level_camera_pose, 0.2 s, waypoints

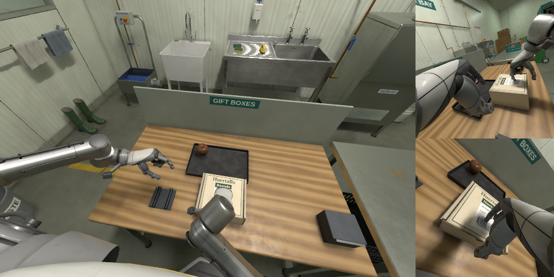R 51 672 239, 5 99 -10, 25 9 96, 51, tips 11 2 134, 17 91 136, 7 47 80, -11 44 71. L -177 571 348, 54 82 -15, -78 43 -44, 35, tips 13 -15 134, 16 -86 136, 7 -47 81, -11 -44 72. Camera 779, 0 73 68, 100 0 0
R513668310505599490525509596051t500500500i500500500m500500500r500500500 L456643337554582485422543456035t500500500i500500500m500500500r500500500

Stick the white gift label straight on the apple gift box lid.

R513669310505599490525509596057i500514499m500500499 L456643337554583485422543456035
